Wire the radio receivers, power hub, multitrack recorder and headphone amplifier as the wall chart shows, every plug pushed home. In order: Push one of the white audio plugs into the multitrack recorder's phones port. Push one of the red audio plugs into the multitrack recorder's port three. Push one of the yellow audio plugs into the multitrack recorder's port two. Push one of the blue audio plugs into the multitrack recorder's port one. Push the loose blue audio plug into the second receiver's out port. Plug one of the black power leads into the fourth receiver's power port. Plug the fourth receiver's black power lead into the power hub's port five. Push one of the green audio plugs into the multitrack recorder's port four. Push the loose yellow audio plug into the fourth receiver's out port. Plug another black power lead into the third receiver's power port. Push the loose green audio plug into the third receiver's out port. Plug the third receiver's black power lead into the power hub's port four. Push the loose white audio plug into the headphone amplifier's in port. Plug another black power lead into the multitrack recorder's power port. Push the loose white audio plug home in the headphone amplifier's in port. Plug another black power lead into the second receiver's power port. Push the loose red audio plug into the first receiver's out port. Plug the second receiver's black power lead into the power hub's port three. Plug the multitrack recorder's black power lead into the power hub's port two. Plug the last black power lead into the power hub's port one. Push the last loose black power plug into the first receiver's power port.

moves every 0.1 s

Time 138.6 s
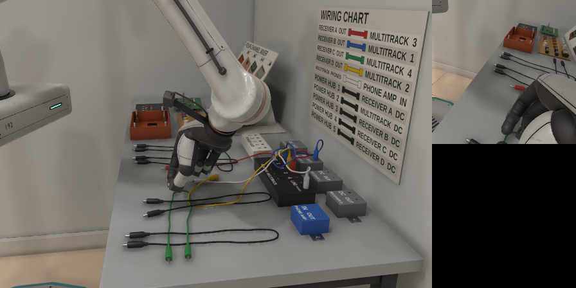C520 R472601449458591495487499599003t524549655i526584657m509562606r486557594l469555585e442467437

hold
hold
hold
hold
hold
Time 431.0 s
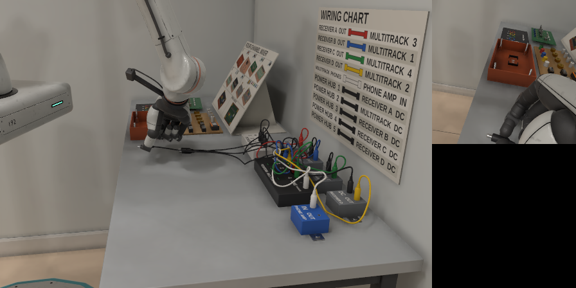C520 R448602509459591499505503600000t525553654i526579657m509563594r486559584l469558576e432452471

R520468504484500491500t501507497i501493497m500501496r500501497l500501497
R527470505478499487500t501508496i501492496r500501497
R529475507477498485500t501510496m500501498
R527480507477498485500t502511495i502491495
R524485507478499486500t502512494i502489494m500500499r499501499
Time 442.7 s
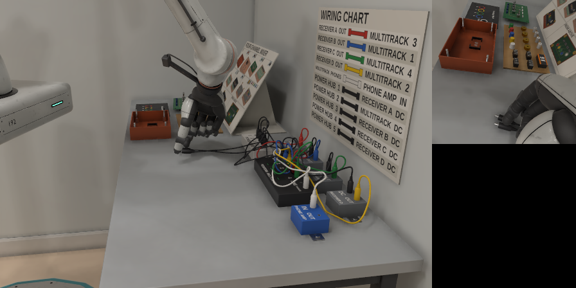C520 R473601513463592488516519597049t522518676i521614678m509562606r486557594l470556585e434454476

R499507498
R499505497
R498503495
R498504494
R498506492
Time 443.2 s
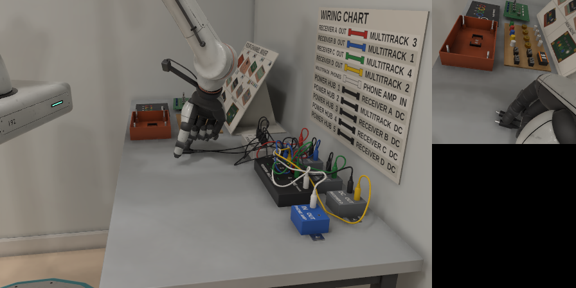C520 R473603511463592489516518597050t522518676i522617678m509562606r486557594l470556585e435456475

R497506489
R495506484
R495506482i499494500
R495504483i498493501
R496496490
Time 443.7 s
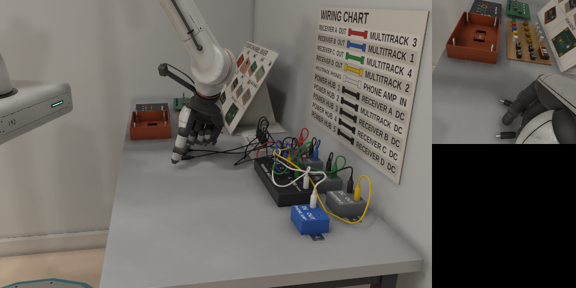C520 R472604505463592489516518597048t521518676i521613678m509562606r486557594l470556585e436456471

R498486496t500502500i500496495
R499485499t500506494i501492484
R500488501t501511486i503490479
R503492508501500501500t501509483i502491485
R507494515503500501500t500503491i502490493
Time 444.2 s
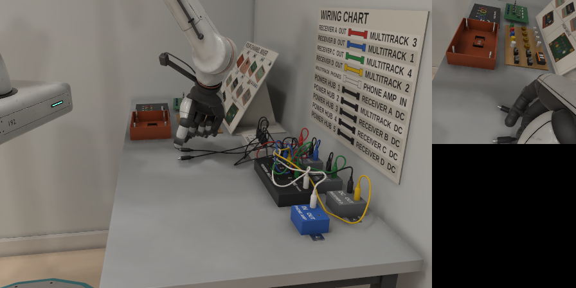C520 R473598506463592489516518597031t523529664i523600658m509562606r486557594l470556585e433452472

R510498519506500502500t501504491i501490499
R512501521508500502500t501509494i501489499
R512504522508500502500t502511495i501495500
R512505522508501502500t501509499i501495500
R511505520508501502500t501506500i501496500
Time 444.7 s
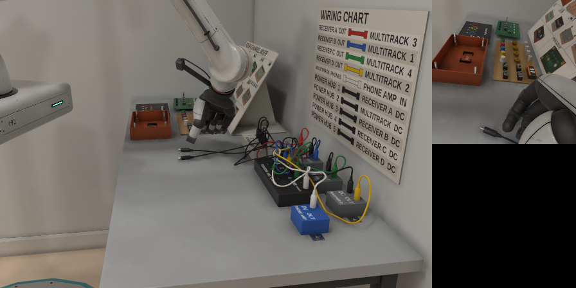C520 R480600519459591501515506599013t524541655i525588657m509562605r486557594l470556585e439461474

R510505517507501501500t500508500i500496500
R507504512t500500498i500496498m500500499r500500499l500500499
R504502507502500500500t501510495i502487494m500500496r500500496l500500497
R501500503t500501500i500499500m500500501r500500499l501500500
Rt500503502i499503502m500500502r500500501l500500501
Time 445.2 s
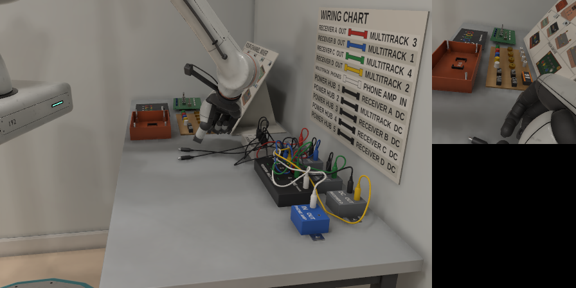C520 R483601525458591506515501599000t525549652i527578653m509561603r486557592l470556583e442467476

R499499500501501500500
Rt500500501l500500501
R499499499
hold
hold
R496501500
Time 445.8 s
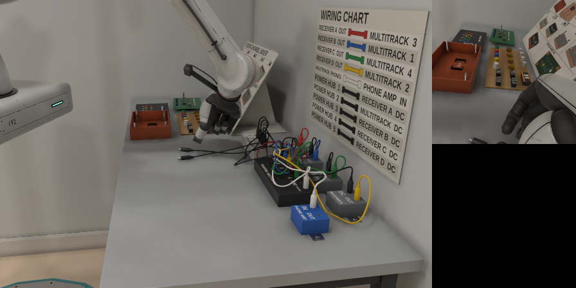C520 R483601525458590507516500599004t525548655i525585657m509562606r486557594l470555585e442467476

R492504500
R487508501500500499500
R484512502500501499500
R483515502
R486517501
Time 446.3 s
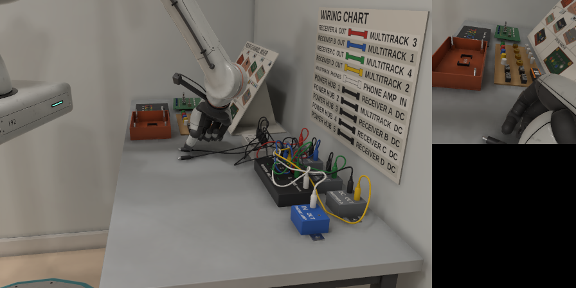C520 R476608526458591507517500599004t525548655i525585657m509562606r486557594l470555585e442467477

R492513501
R496507500
R498503499
hold
hold
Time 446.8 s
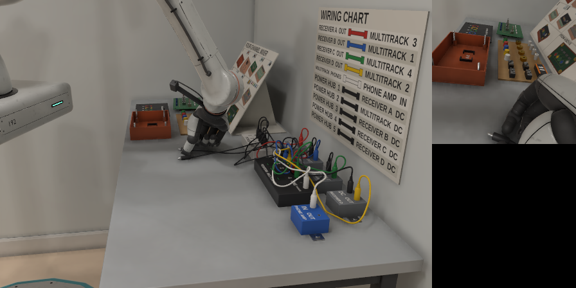C520 R474611526458591507517500599004t525548655i525585657m509562606r486557594l470555585e443469477

Rt500503500i501497500m499500500
Rt500506500i501495500
Ri501495500
Ri501495500
Rt500499500i500499500m501500500
Rt500501498i500498498m501500498r500500498l500500499
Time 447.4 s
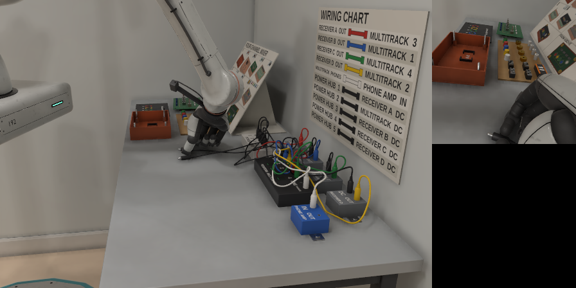C520 R475611526458591507517500599000t525553655i527580657m508561605r486557594l470555585e443469477

Rt500502498i500497498m501499495r500500496l501500496
R499497500t500503498i500497498r500500496
R499494500t500503499i500497499m500500495r500500496l501501496
R499490499m500500495r500500496l501501496
R499488499t500502500i500498500r500500496
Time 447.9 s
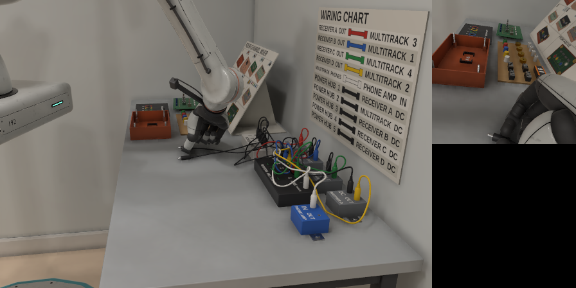C520 R474609526458591507517500599000t525553654i526580656m509561598r486557588l470556579e442468477

R500491499m500501497r500501497l500501497
Ri500499499r500502498l500501499
R499500500500500500500
Rt500503499i500498499m500501501
R498499499
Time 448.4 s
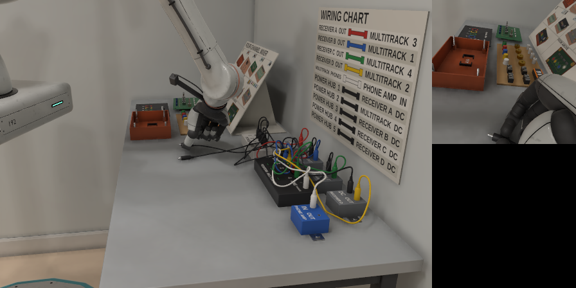C520 R475608526459591507517500599000t524553655i526580656m509562596r486559585l470558577e442466477

R498498499i501496499r499500501
R499494499t501504498i501495498m500500498r499501498l500500499
R500490500499500500500t501505498i501494498m500500496r500501497l500501497
R503483502495499501500m500500496r500501496
R506478504489499502500t501506497i501494497m500500496r500501497l500501497
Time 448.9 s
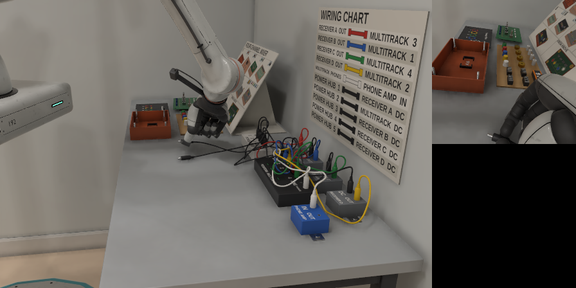C520 R475604526458591504516503599000t525553655i526579657m509563593r486559582l469558575e440463478

R511477507481498502500t501507496i501493496m500501497r499501497
R515479510474498500500t501509496i502492496r499502498
R517482512471499496500t501510495i502491495
R518485513470499492500t501511495i502490495m500501499r500501499
R518487512470500486500t501512494i501489494l501500499
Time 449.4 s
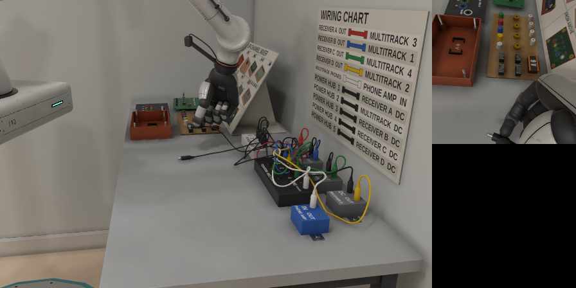C520 R482594529459585467515542590000t525554655i526579657m509564590r485561580l469559573e434460492

R517490512472500482500i502489494
R517490512475500477500
R515492510478499475500
R514492510482499473500
R513494509486498472500
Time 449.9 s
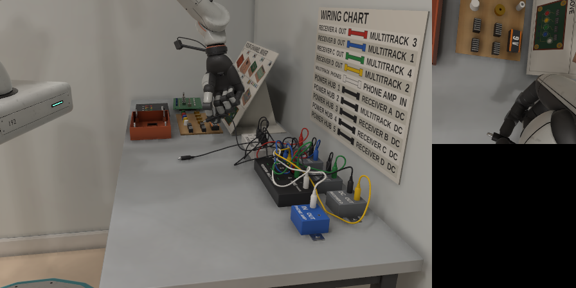C520 R494589532489569429542568560000t525554655i526579657m509564589r486561579l469559572e424458507

R513495508491497473500
R513495506494497474500
R513496505498496475500
R513497504502495477500
R514498504505494479500
